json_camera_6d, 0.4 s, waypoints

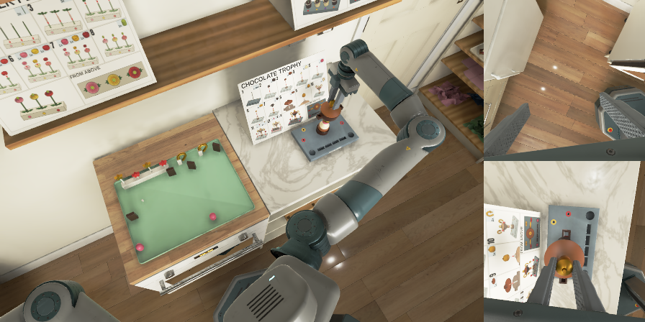R 370 -235 1199, 2 46 89, 37 83 -43, 29. L -645 664 786, 2 46 89, 52 -76 38, 128. Base. Camera 2063, -2 -46 -89
{"right": {"position": [0.370, -0.235, 1.199], "rotation": [0.930, -0.333, 0.153, 0.367, 0.825, -0.429], "gripper": 0.029}, "left": {"position": [-0.645, 0.664, 0.786], "rotation": [-0.851, -0.460, 0.252, 0.524, -0.761, 0.382], "gripper": 0.128}, "base": [0.000, 0.000, 0.000]}

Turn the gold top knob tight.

{"right": {"position": [0.369, -0.235, 1.200], "rotation": [0.830, 0.489, -0.267, -0.557, 0.742, -0.372], "gripper": 0.024}, "left": {"position": [-0.646, 0.664, 0.785], "rotation": [-0.851, -0.461, 0.251, 0.524, -0.762, 0.381], "gripper": 0.128}, "base": [0.000, 0.000, 0.000]}
